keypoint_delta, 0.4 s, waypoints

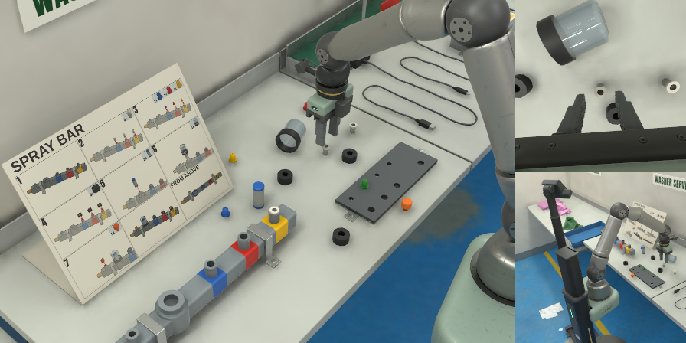R 161 990 1235, 0 100 0, 65 0 76, 39. Base. Camera 1047, 0 67 75, 100 0 0

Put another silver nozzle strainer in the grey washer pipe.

R499525500501499500501499500 B500500500
